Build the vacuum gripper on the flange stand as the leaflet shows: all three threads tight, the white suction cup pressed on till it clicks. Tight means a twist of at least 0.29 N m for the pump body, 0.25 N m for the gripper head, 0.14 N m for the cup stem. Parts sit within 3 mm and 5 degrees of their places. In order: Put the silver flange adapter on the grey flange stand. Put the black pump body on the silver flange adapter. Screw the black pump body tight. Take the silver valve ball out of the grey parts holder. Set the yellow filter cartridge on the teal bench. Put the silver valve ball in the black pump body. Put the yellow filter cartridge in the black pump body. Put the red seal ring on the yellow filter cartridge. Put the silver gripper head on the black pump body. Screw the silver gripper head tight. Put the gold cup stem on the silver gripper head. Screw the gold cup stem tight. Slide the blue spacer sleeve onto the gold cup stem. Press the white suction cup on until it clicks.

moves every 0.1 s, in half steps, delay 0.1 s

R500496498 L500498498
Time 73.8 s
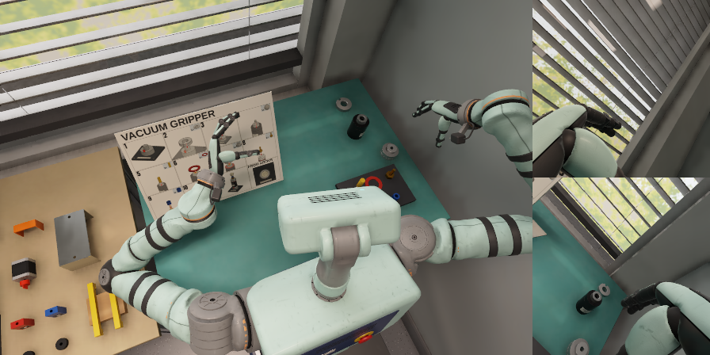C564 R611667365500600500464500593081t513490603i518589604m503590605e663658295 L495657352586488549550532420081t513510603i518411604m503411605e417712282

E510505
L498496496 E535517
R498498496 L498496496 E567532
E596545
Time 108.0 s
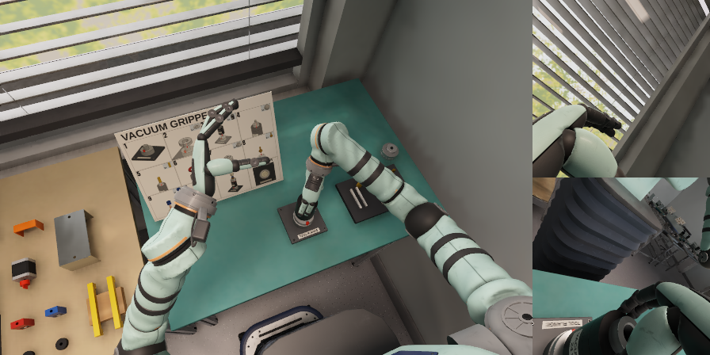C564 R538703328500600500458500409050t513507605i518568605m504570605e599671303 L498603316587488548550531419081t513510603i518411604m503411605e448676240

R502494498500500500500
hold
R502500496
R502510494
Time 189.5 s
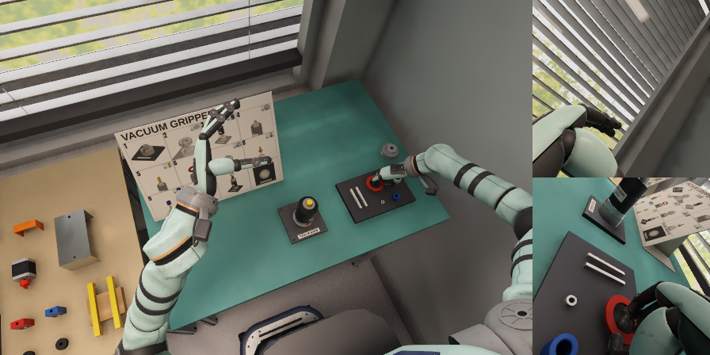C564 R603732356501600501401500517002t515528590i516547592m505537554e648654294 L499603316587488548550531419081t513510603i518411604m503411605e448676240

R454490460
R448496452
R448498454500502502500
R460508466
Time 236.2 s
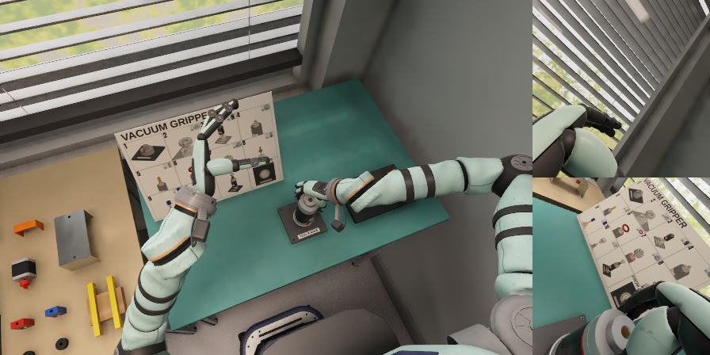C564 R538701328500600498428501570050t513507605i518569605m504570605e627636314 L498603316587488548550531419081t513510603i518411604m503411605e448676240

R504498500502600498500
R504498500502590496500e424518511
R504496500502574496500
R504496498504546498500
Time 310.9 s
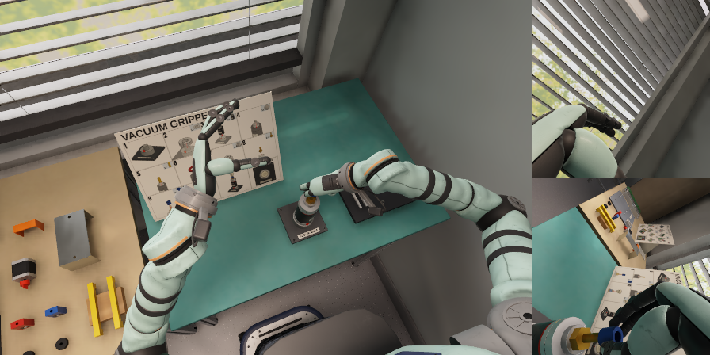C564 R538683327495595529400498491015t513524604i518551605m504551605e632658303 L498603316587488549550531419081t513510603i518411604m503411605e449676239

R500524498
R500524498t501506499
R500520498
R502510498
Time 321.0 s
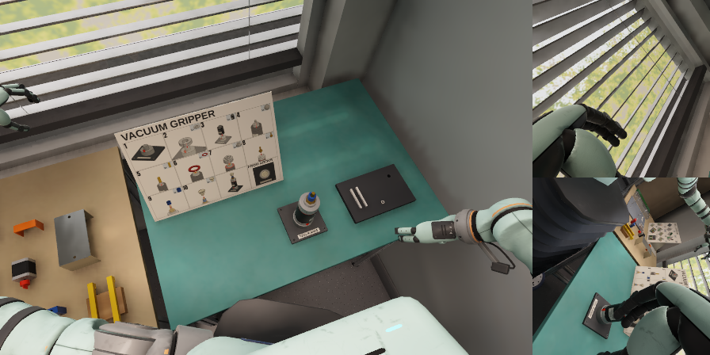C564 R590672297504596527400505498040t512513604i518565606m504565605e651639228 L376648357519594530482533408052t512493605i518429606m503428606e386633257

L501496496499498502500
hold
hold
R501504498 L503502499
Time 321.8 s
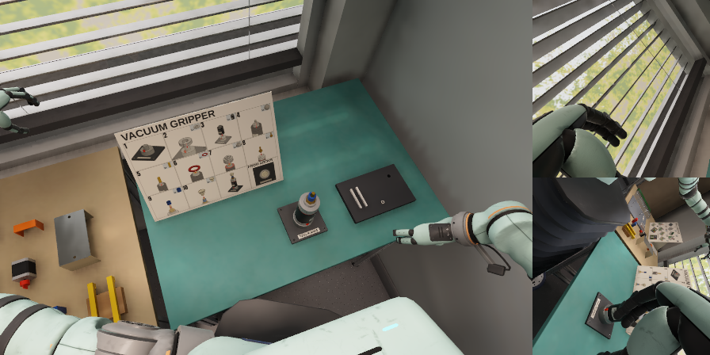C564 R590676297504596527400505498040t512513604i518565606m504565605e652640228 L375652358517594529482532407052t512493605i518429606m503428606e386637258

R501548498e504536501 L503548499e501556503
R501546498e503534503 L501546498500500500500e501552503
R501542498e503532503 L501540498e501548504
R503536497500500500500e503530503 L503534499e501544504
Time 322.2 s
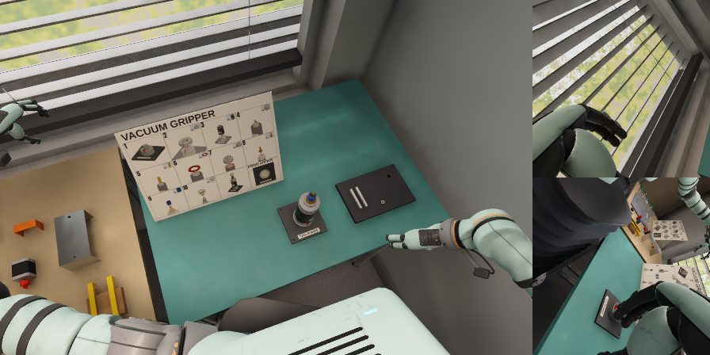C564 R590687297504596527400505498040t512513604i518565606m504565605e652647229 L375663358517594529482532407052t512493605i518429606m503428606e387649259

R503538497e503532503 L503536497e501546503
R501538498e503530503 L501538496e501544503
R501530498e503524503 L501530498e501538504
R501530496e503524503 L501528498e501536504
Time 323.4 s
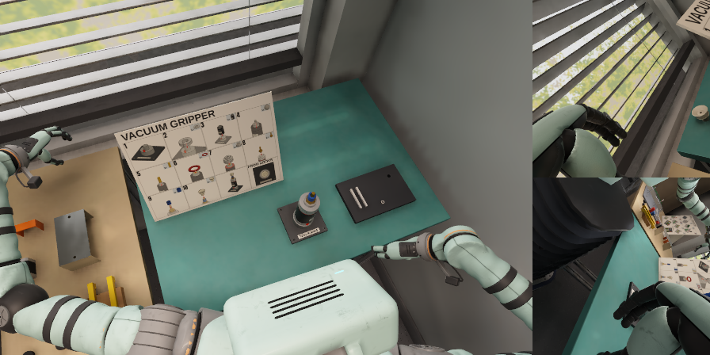C564 R590713297504596527400505498040t512513604i518565606m504565605e654665230 L375689358517594529482532407052t512493605i518429606m503428606e387678260

R501538498e502526505 L501536498e500546506
R501536498e501528503 L501536496e501550504
R501530496e502530501 L501528496e501546504
R501522496e501534498 L501518496e500538506
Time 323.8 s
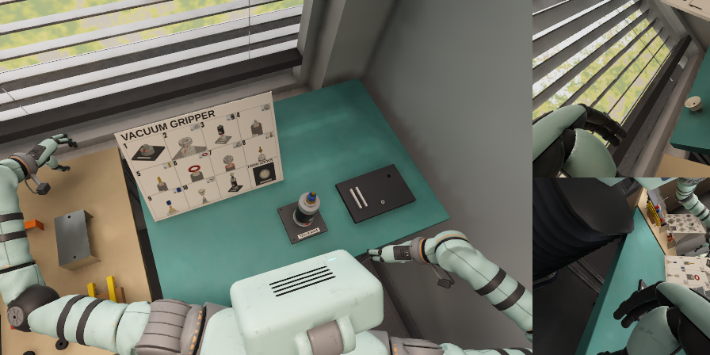C564 R590721297504596527400505498040t512513604i518565606m504565605e655671230 L375698358517594529482532407052t512493605i518429606m503428606e387688261

R501510496e501528498 L501506496e502526505
R501500496 L501498496e502508501
hold
hold
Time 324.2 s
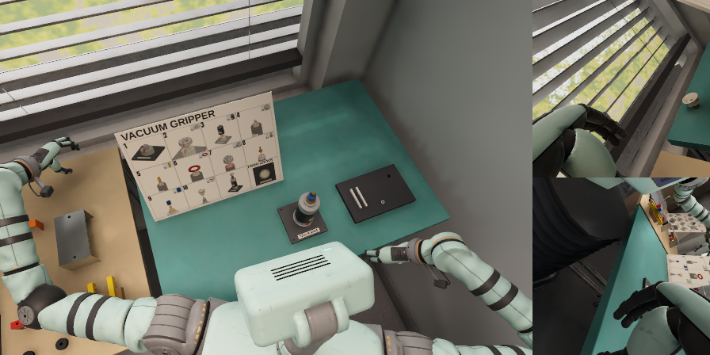C564 R590724297504596527400505498040t512513604i518565606m504565605e655676230 L375700358517594529482532407052t512493605i518429606m503428606e387694261

hold
hold
L518508515498506499500
L538516530496512499500
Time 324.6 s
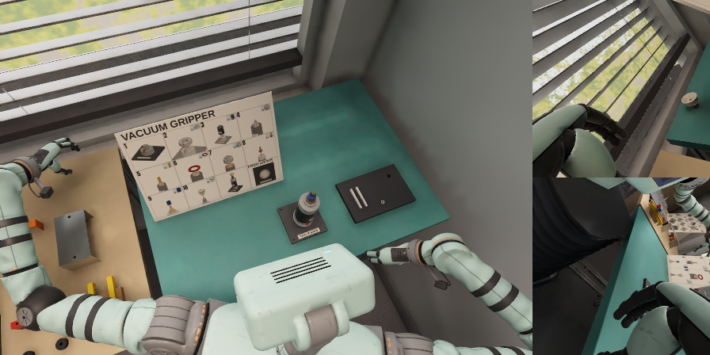C564 R590724297504596527400505498040t512513604i518565606m504565605e655676230 L375700358517594529482532407052t512493605i518429606m503428606e387694261

L553524543492516497500
L564532554491520497500
L567534557491522495500
L568532555491522495500
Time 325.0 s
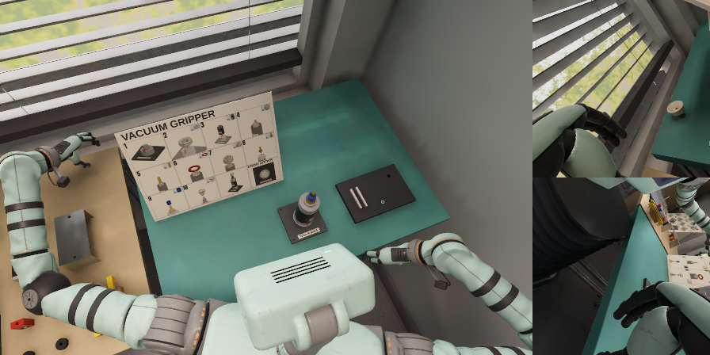C564 R590724297504596527400505498040t512513604i518565606m504565605e655676230 L386706367522595522472527408052t512493605i518429606m503428606e388692271

L565530550493520496500
L563528545496520494500
L562526542496518494500
L562526540496516494500
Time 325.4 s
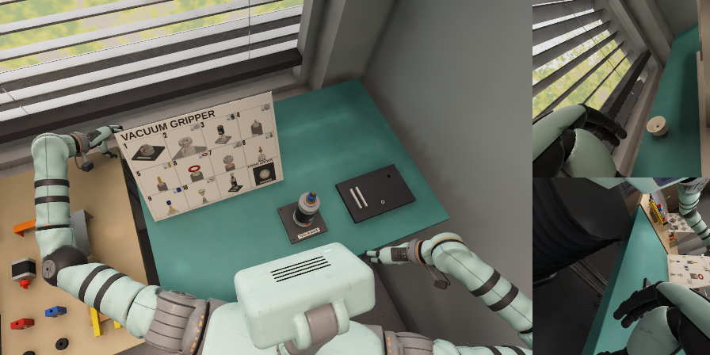C564 R590724297504596527400505498040t512513604i518565606m504565605e655676230 L401714378528595511458523412052t512493605i518429606m503428606e394694285

L561526538496516494500
L556524534496514494500
L547518529498512495500
L537514521499510497500
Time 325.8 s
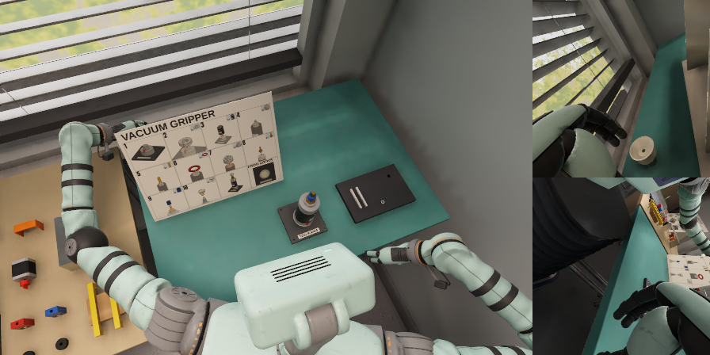C564 R590724297504596527400505498040t512513604i518565606m504565605e655676230 L415720386533594503448521417052t512493605i518429606m503428606e402698297

L521506512
hold
L501498496500500500500
hold
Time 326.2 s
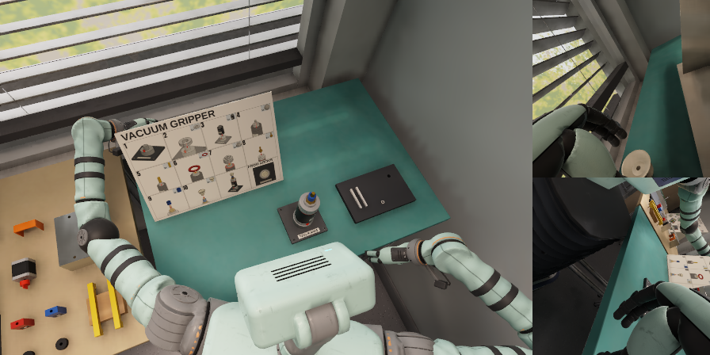C564 R590724297504596527400505498040t512513604i518565606m504565605e655676230 L420722390534594501445521419052t512493605i518429606m503428606e405699302

L500500500
L506514508
L513530513
L508534507
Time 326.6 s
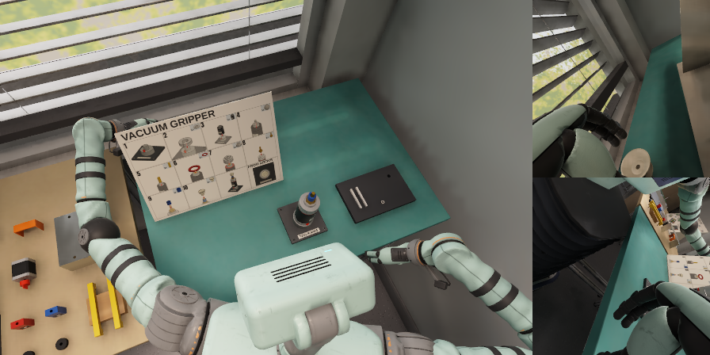C564 R590724297504596527400505498040t512513604i518565606m504565605e655676230 L420724391534594501445521419052t512493605i518429606m503428606e406700303

L504530501500500500500
L501516498
hold
hold
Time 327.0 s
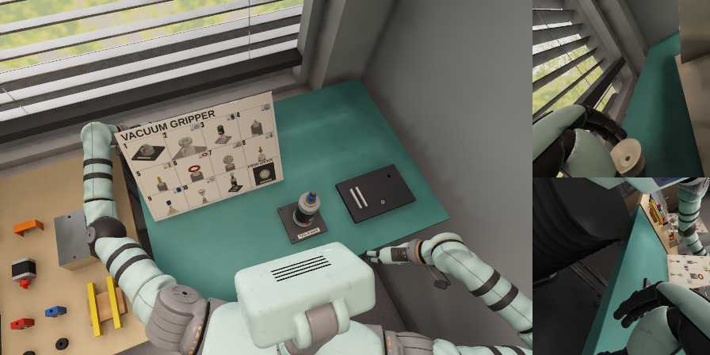C564 R590724297504596527400505498040t512513604i518565606m504565605e655676230 L421731392535594500445521419052t512493605i518429606m503428606e408702304

hold
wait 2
L501494496
hold
hold
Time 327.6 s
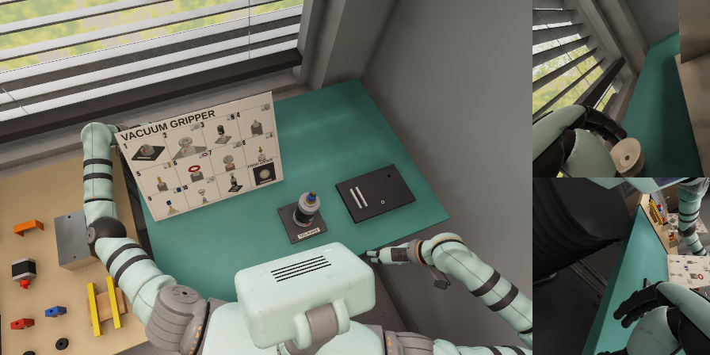C564 R590724297504596527400505498040t512513604i518565606m504565605e655676230 L422731392534594501445521419052t512493605i518429606m503428606e408702304

hold
Lt500495500i500504500m500505500
hold
Lt500495500i500504500m500506500
Lt500496500i500505500m500506500
Lt500496500i500505500m500506500
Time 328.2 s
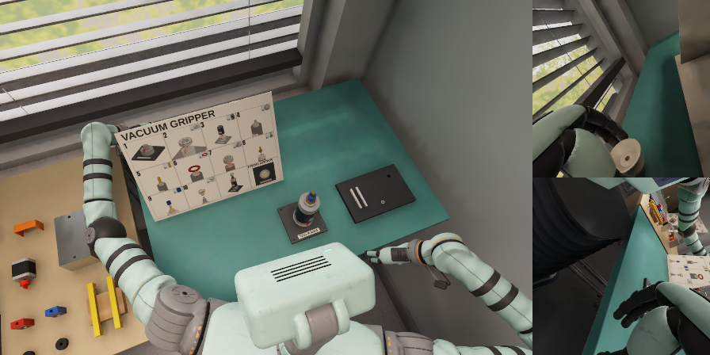C564 R590724297504596527400505498040t512513604i518565606m504565605e655676230 L422731392534594501445521419043t512489605i518433606m504433606e408702304

Lt500496500i500505500m500506500
Lt500496500i500506500m500506500
Lt500496500i500506500m500506500
Lt500495500i500506500m500506500
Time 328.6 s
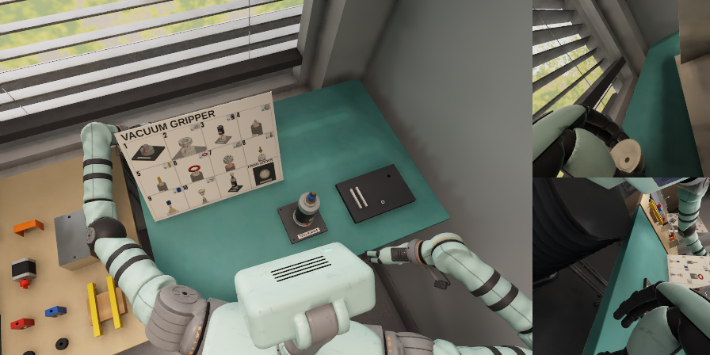C564 R590724297504596527400505498040t512513604i518565606m504565605e655676230 L422731392534594501445521419032t513484605i518439606m504441606e408702304

Lt500500499m500502500
Lt500495499i500504499m500502499
Lt501489498i500506498m500503498
Lt501484497i500508498m500504498
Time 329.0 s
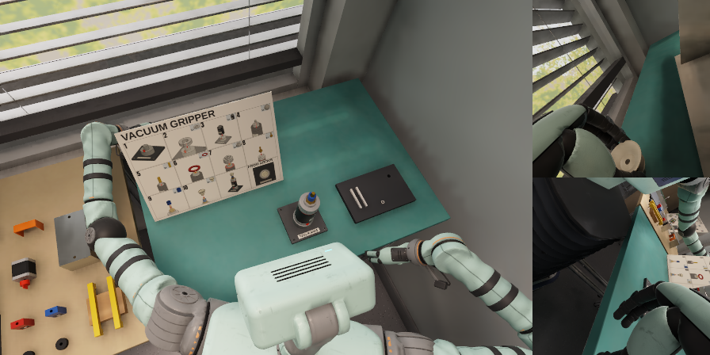C564 R590724297504596527400505498040t512513604i518565606m504565605e655676230 L422731392534594501445521419028t512484604i518443606m504444606e408702304

Lm500504498
Lt501486497i499508498m500506498
Li499509497
hold
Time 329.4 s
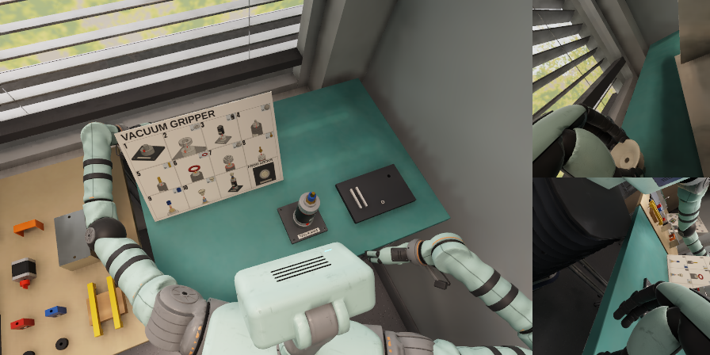C564 R590724297504596527400505498040t512513604i518565606m504565605e655676230 L421731392534594501445521419023t513480604i518444605m503445605e408702304

Li500508498
hold
hold
L500478494
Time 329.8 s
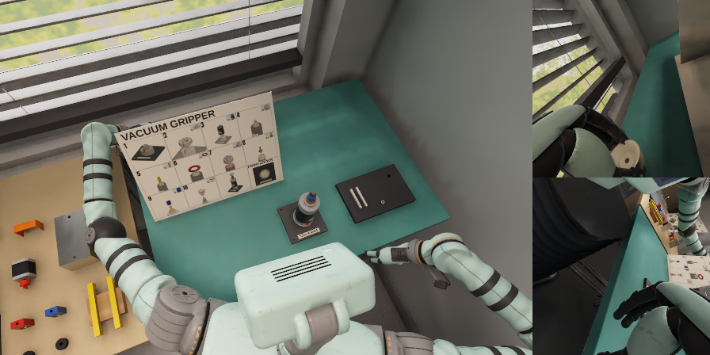C564 R590724297504596527400505498040t512513604i518565606m504565605e655676230 L422731392534594501445521419021t513479604i518445605m503446605e408702304

L497462490
L492460487
L491464484
L495476490
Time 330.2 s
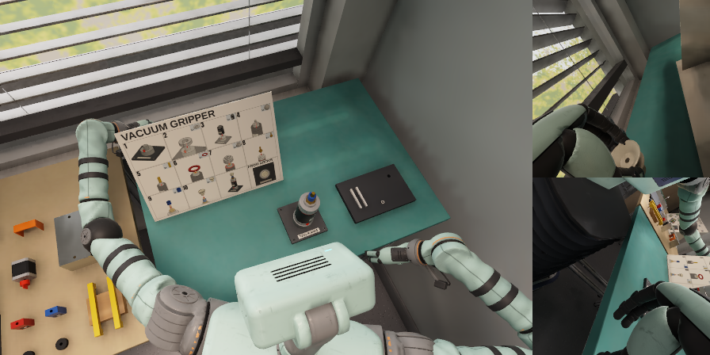C564 R590724297504596527400505498040t512513604i518565606m504565605e655676230 L421725390534594501445521419020t513479604i518446605m503447605e406700303

L499490496
hold
hold
L482486483504498506500
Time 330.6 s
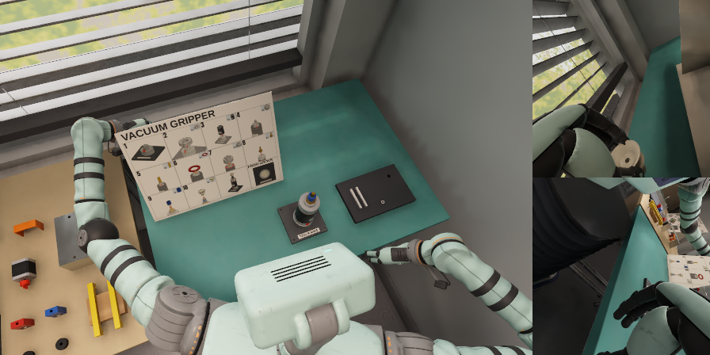C564 R590724297504596527400505498040t512513604i518565606m504565605e655676230 L420722389534594501445521419020t513479604i518446605m503447605e405699302

L462476470510496514500t501488497i499508498m500504499
L445470456514496520500
L439466443516496522500
L440466435517496525500
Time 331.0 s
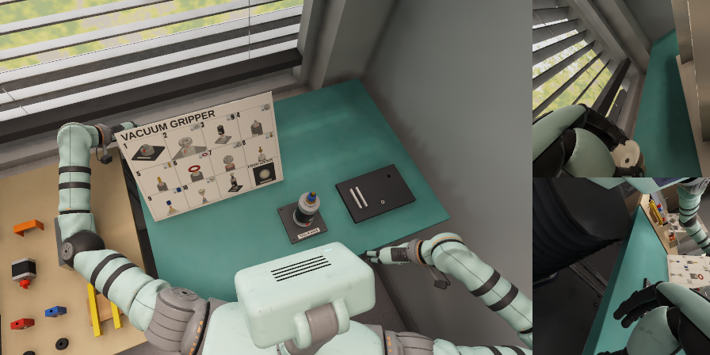C564 R590724297504596527400505498040t512513604i518565606m504565605e655676230 L410718383523597510445522420019t513478604i517446605m503447605e399697294

L444466430517494525500
L451468422517494525500
L455470415515496524500e479508408
L459472410516498522500
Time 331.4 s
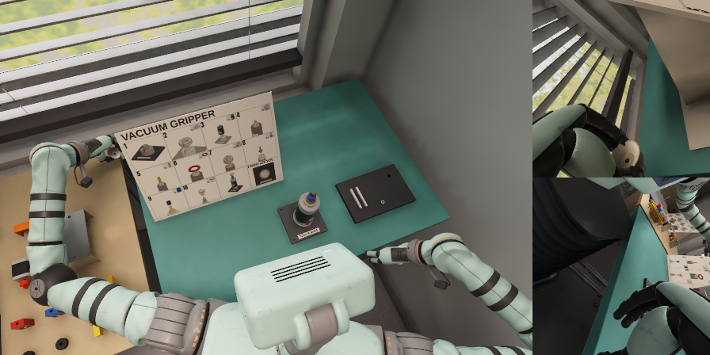C564 R590724297504596527400505498040t512513604i518565606m504565605e655676230 L397711367503597524444522420019t513478604i517446605m503447605e389694273

L465476412514496520500
L472482427509496516500
L481486449507498511500
L490492473
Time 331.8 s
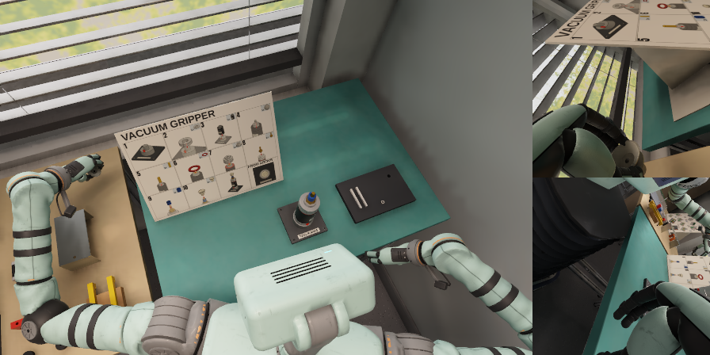C564 R590724297504596527400505498040t512513604i518565606m504565605e655676230 L389706351490593535443523421019t513478604i517446605m503447605e388700255

L497498490499500502500
hold
L501496498
R501496496
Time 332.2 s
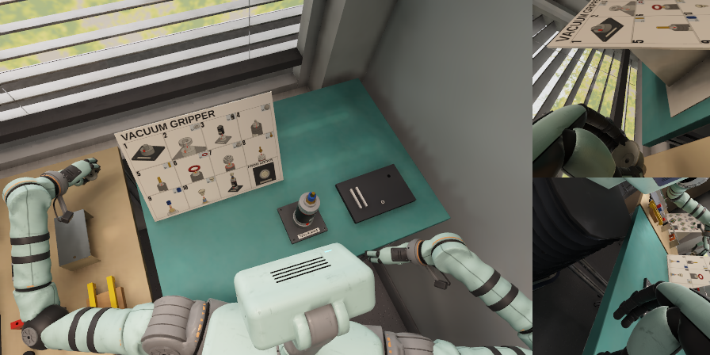C564 R590724297504596527400505498040t512513604i518565606m504565605e655676230 L388706349488593535443522421019t513478604i517446605m503447605e388701252

R501490496502500501500 L501488496t500488497
R501480496e499486497 L501478496e498478495
R501468496e499468497 L501466496502500501500e498460493
R502458494e499456497 L501456496e498450493
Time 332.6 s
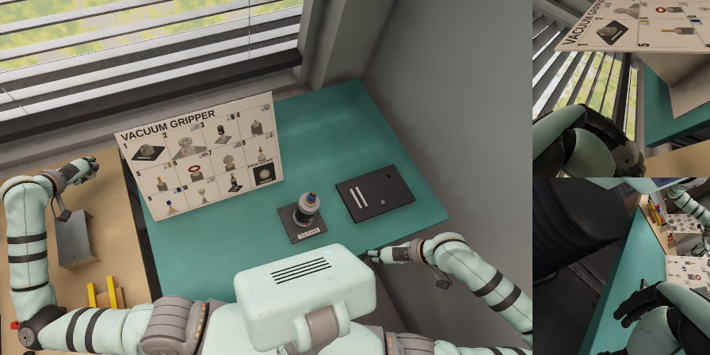C564 R590721297504596528400505498040t512513604i518565606m504565605e655675230 L388703349488593535443523421019t512478604i517446605m503447605e387699252

R502450494e499452497 L499450496e496444494
R501446496e498454499 L501446496e494444498
R502454501e498462499 L503454499e496452499
R502462501e499470497 L502462501e499458497
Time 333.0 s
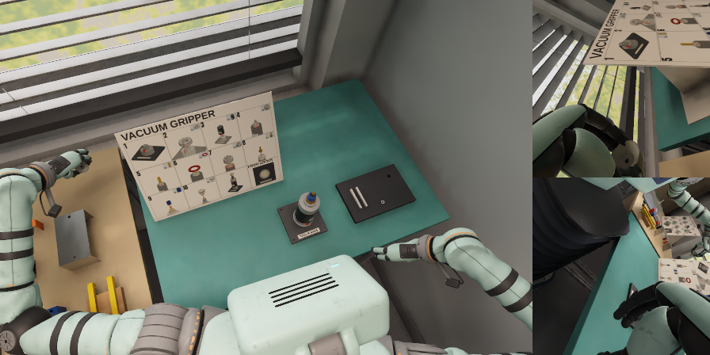C564 R590710296504596528400505498040t512513604i518565606m504565605e654665229 L388692348488593536443523421019t512478604i517446605m503447605e386687250

R501460498e499470497 L501458498e499456497
R501456496e499468497 L501454496e497452497
R501462496503500499500e499474497 L501462496e499460497
R501462498e498474499 L501462498e499460497
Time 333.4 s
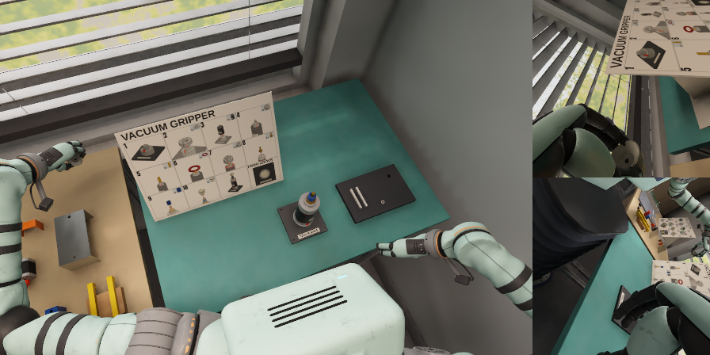C564 R590702296504596528400505498040t512513604i518565606m504565605e654657229 L388683349488593536443523421019t512478604i517446605m503447605e386676250

R501464498500500500500e498474499 L500462500e499460497
R501464498e498474499 L501464498e499462497
R501462498e498472499 L501462498e499462497
R501466498e498472499 L501464498e501462498
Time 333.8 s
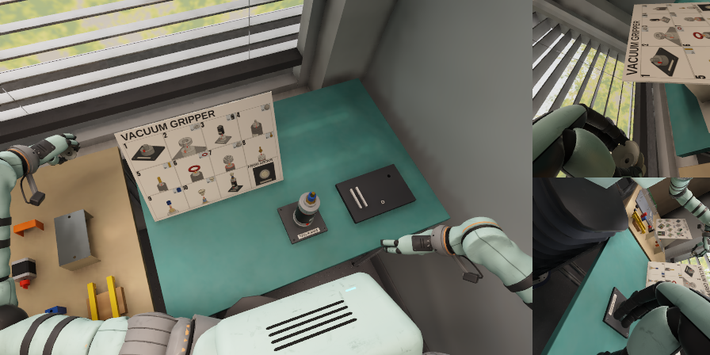C564 R590694297504596528400505498040t512513604i518565606m504565605e654651228 L388675349488593536443523421019t512478604i517446605m503447605e386667249

R501464498e498470499 L501462498e501460498
R501456498e498464499 L503456499e499454497
R501460498e498468499 L503458499e498456499
R503464499e498470499 L501464498e500462500
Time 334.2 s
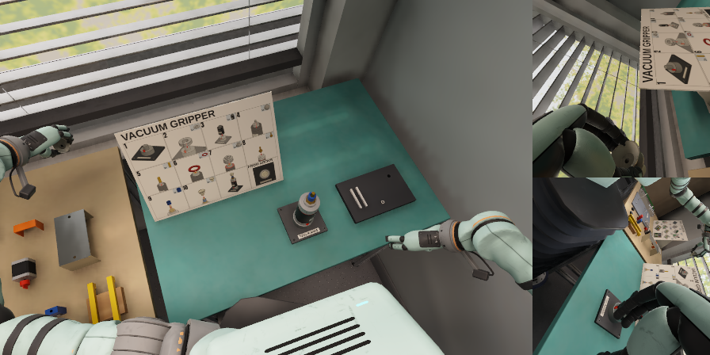C564 R590685297504596528400505498040t512513604i518565606m504565605e653644228 L388667349488593536443523421019t512478604i517446605m503447605e385658249

R503462499e498464499 L501460498e501458498
R501462498e498464499 L501460498e501456498
R501470498498500499500e497470501 L501470498e501462498
R501482498e499478502 L503482497
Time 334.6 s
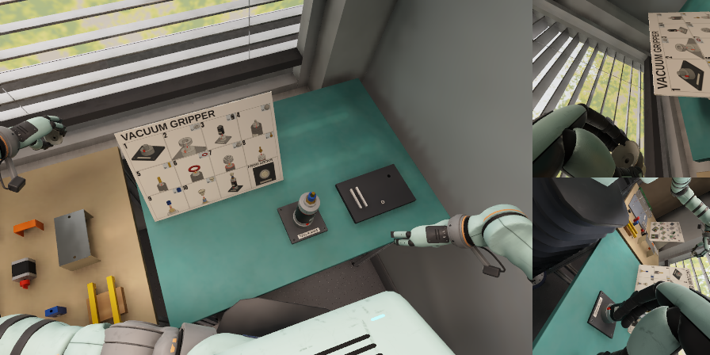C564 R590678297504596528400505498040t512513604i518565606m504565605e653636228 L387659349488593536443523421019t512478604i517446605m503447605e385648249

hold
hold
L500494500
hold
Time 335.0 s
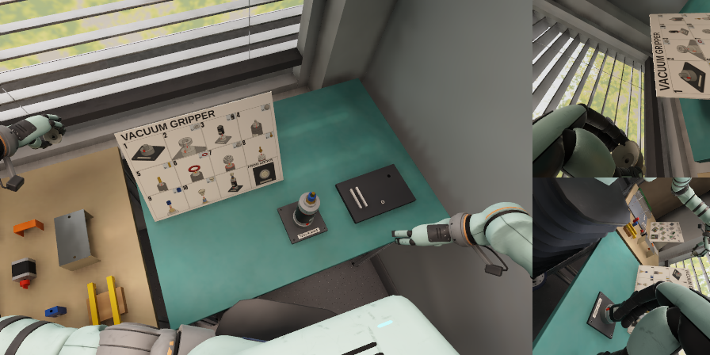C564 R590677297504596527400505498040t512513604i518565606m504565605e653634229 L388658349488593536443523421019t512478604i517446605m503447605e385646248

hold
L528494493496504501500
L556494490491510501500
L580494489489516502500
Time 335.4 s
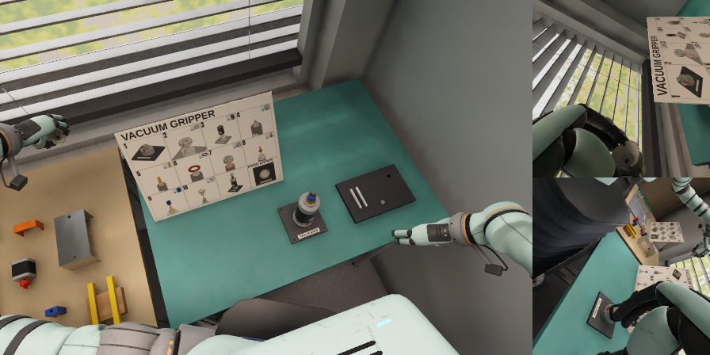C564 R590677297505596527400505498040t512513604i518565606m504565605e653634229 L392658348488593534441521422019t512478604i517446605m503447605e385645248

L598496487489520502500
L606496486487522502500
L606496486487522500500
L604498485487522500500
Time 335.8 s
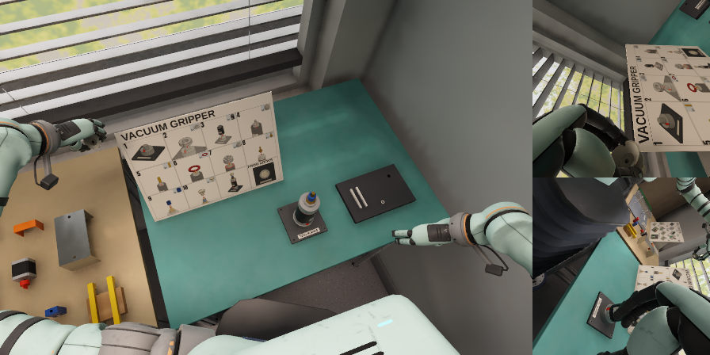C564 R590677297505596527400505498040t512513604i518565606m504565605e653634229 L413659346490596526429512430019t512478604i517446605m503447605e385639251

L606498486485524499500
L606498486486524497500
L604500485488522498500
L606500486488524498500e515500556
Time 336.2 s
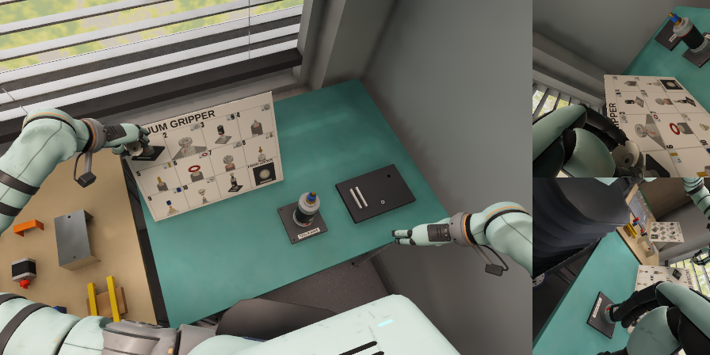C564 R590677297505596527400505498040t512513604i518565606m504565605e653634229 L437660342493598517418505443019t512478604i517446605m503447605e386631258

L606500486489524496500e525520570
L606500486489522496500e529530571
L606500486489524496500
L606506486489524496500
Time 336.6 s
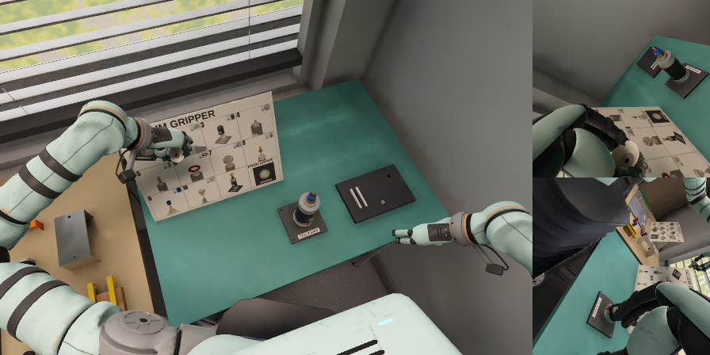C564 R590677297505596527400505498040t512513604i518565606m504565605e653633229 L460661339496600509410501457019t512478604i517446605m503447605e391633273

L606504486489522494500
L606504486489522494500
L606506486489524494500
L604508485489524494500
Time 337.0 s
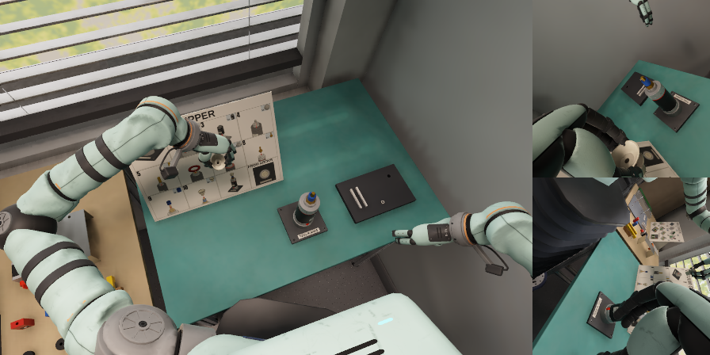C564 R590677297505596527400505498040t512513604i518565606m504565605e653634229 L484663335500600500404500474019t512478604i517446605m503447605e402639289

L604510485489524494500
L604510485490522492500e582534556
L604512485490522492500
L603516484491522490500
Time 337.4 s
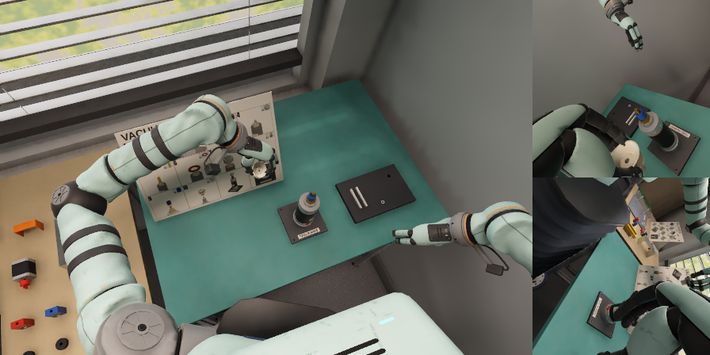C564 R590677297505596527400505498040t512513604i518565606m504565605e653633228 L504666332502600492401501489019t512478604i517446605m503447605e419645303

L602520486491522490500
L600522486492522491500
R499496497 L596526486492522491500
L575522490494516492500
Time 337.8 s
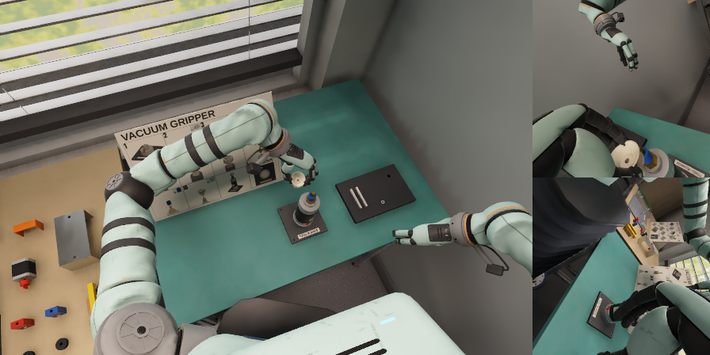C564 R591677297504596527400505498040t512513604i518565606m504565605e653633228 L530672328506598483401507508019t512478604i517446605m503447605e439651311

L549516492496510494500
L523506493499506496500
hold
hold
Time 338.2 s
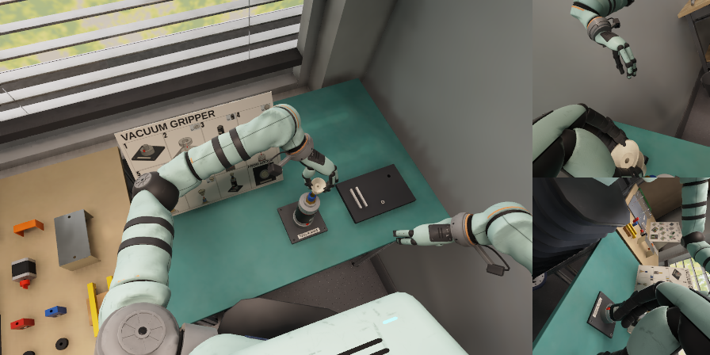C564 R591677297504596527400505498040t512513604i518565606m504565605e653633228 L540675327507598479402511515020t512479604i517446605m503447605e450654312

L496498499
hold
hold
hold
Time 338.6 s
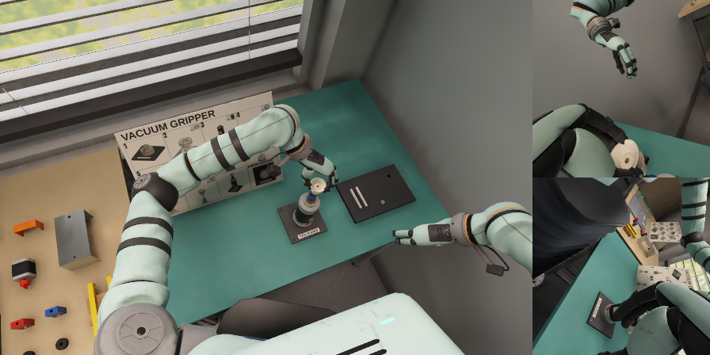C564 R591677297504596527400505498040t512513604i518565606m504565605e653633228 L539675327508598480402511515022t512480604i517444605m503446605e450654312

L496498499
hold
hold
hold
L493508496511500499500
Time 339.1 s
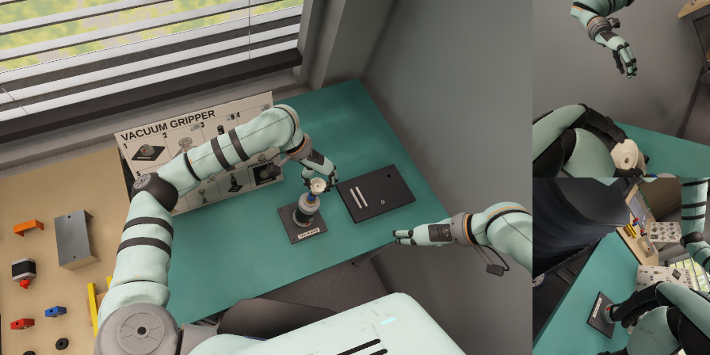C564 R591677297504596527400505498040t512513604i518565606m504565605e653633228 L539675327508598480402511515022t512480604i517444605m503446605e450654312

L491518495521500501500
L491520495515500501500
L495518496
L496516499
